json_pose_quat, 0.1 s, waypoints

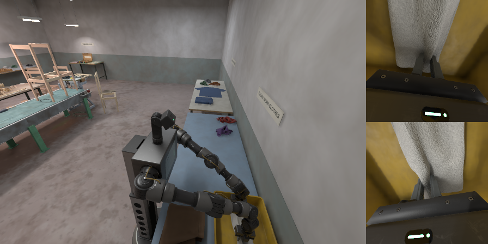R 646 -174 31, -6 0 -100, 100 7 -6, 17. L 625 37 32, -6 0 -100, -100 -8 6, 18. Base. Camera 365 -721 1180, -18 84 -50, 97 22 2
{"right": {"position": [0.646, -0.174, 0.031], "rotation": [0.023, -0.680, -0.733, 0.022], "gripper": 0.017}, "left": {"position": [0.625, 0.037, 0.032], "rotation": [0.019, 0.733, -0.680, -0.020], "gripper": 0.018}, "base": [0.000, 0.000, 0.000]}

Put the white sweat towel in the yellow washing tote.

{"right": {"position": [0.645, -0.175, 0.030], "rotation": [0.018, -0.680, -0.732, 0.019], "gripper": 0.016}, "left": {"position": [0.625, 0.037, 0.031], "rotation": [0.023, 0.732, -0.680, -0.016], "gripper": 0.016}}
